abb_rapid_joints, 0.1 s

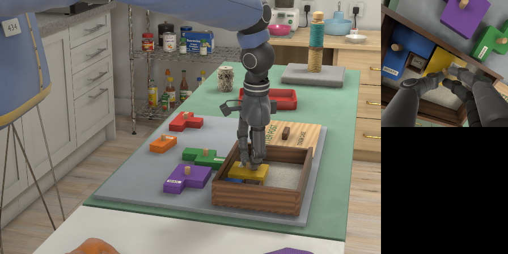R joints 106 33 -116 98 -66 14 45, 804 -160 74, -1 10 -99, -33 94 10, 0, tips 0 -11 177, 15 17 178, -15 5 176. Torso joints 613. Camera 889 -1516 643, -16 93 -34, 98 17 0
MoveAbsJ [106.4,33.0,-116.2,97.5,-66.4,14.3,44.8], vmax, fine, tool0;
g_MoveTo 0.0;
Set_thumb [0.0,-11.1,176.6];
Set_index [15.2,16.5,178.5];
Set_middle [-15.2,5.3,176.1];
Set_torso [612.5];

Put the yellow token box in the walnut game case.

MoveAbsJ [106.0,33.3,-116.3,97.9,-66.1,13.8,44.8], vmax, fine, tool0;
Set_thumb [0.0,-4.0,173.6];
Set_index [15.2,6.9,174.7];
Set_middle [-15.2,5.0,176.0];
